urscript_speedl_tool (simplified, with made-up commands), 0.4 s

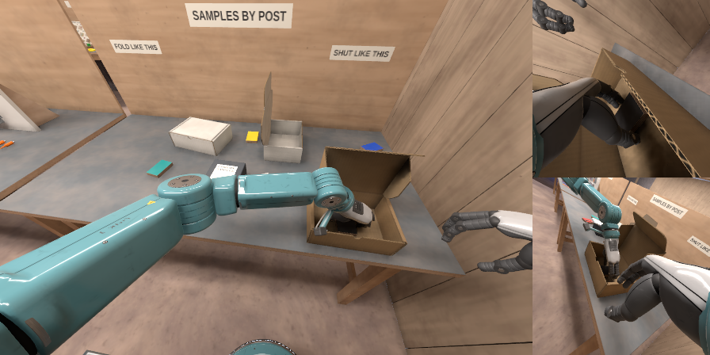R 397 349 147, -25 97 4, -57 -18 80, 52, tips 15 13 124, 21 80 125, 4 80 125. L 241 473 287, 6 94 34, -99 0 17, 67, tips 15 -6 124, 21 -88 125, 5 -88 125. Base. Head 8 45. Camera 1274, 0 71 71, 100 0 0

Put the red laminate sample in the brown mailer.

right: speedl(in_tool([0.000, 0.000, 0.000, 0.00, 0.00, 0.00]), a=5)
right: rq_move(116)
right: set_thumb([0.000, 0.000, 0.000])
right: set_index([0.000, 0.000, 0.000])
right: set_middle([0.000, 0.000, 0.000])
left: speedl(in_tool([-0.025, 0.004, -0.092, 0.00, 0.00, 0.00]), a=5)
left: rq_move(78)
left: set_thumb([0.000, -0.005, 0.000])
left: set_index([0.000, 0.000, 0.000])
left: set_middle([0.000, 0.000, 0.000])
set_base([0.000, 0.000, 0.000])
set_head([0.00, 0.00])
